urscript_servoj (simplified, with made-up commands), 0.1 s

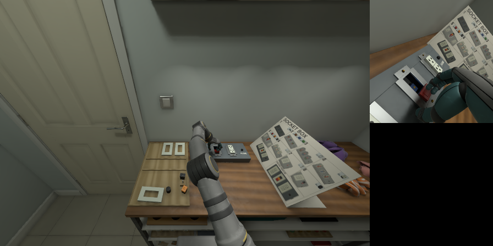R joints -30 59 -44 59 -1 73 93, 596 -34 79, 1 -2 -100, 0 -100 2, 37, tips 13 14 104, 20 63 105, 6 65 105. Torso joints 537. Base. Camera 27 159 677, 83 0 -56, 0 -100 0
servoj([-0.5252, 1.0357, -0.7736, 1.0275, -0.0194, 1.2689, 1.6272])
rq_move(138)
set_thumb([0.013, 0.014, 0.104])
set_index([0.020, 0.063, 0.105])
set_middle([0.006, 0.065, 0.105])
set_torso([0.537])
set_base([0.000, 0.000, 0.0000])

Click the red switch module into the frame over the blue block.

servoj([-0.5188, 1.0477, -0.7632, 1.0325, -0.0077, 1.2555, 1.6307])
rq_move(134)
set_thumb([0.013, 0.015, 0.104])
set_index([0.020, 0.064, 0.105])
set_middle([0.005, 0.066, 0.108])
set_base([0.000, 0.000, 0.0001])
